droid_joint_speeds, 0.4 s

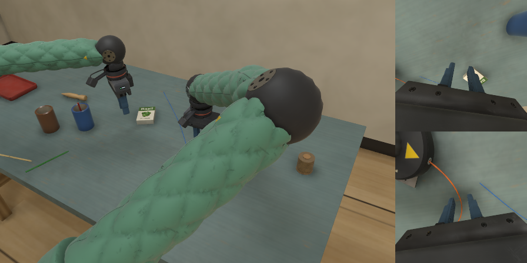R joints -43 136 29 104 119 -62 48, 766 -377 27, -1 1 -100, 23 97 0, 30. L joints 106 17 -94 89 -75 90 -158, 780 -103 129, 0 0 -100, 76 65 -1, 30. Torso joints 489. Camera -53 -599 742, 76 22 -62, 24 -97 -5

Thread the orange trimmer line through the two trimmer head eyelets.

[-0.03, 0.05, -0.02, -0.09, 0.05, 0.03, 0.22, 0.73, 0.00, 0.00, 0.00, 0.00, 0.00, 0.00, 0.00, 0.72, 0.000]
